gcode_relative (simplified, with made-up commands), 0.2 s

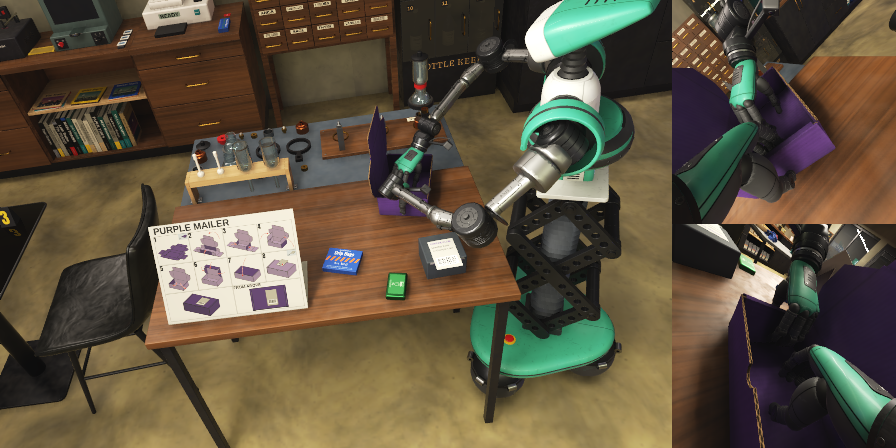R 486 -15 821, 6 11 -99, 47 87 12, 40, tips 15 20 124, 21 74 125, 4 75 126, -13 75 121, -28 76 109. L 474 104 827, 0 -5 -100, -12 99 -5, 25, tips 16 -31 123, 21 -71 125, 4 -72 124, -12 -74 122, -28 -70 109. Base. Camera 82 1451 2069, 32 -66 -67, -94 -33 -12

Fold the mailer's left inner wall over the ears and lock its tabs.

T1 G91 G1 X0.1 Y-0.1 Z0.3 A0.0 B0.0 C0.0 S42.7
T2 G91 G1 X-0.3 Y1.4 Z0.5 A1.4 B0.3 C-0.3 S9.0
T2 M100 (thumb) 0.0 -2.4 -0.7
T2 M100 (index) 0.0 2.9 -0.8
T2 M100 (middle) 0.0 1.1 0.0
T2 M100 (ring) 0.0 1.2 0.0
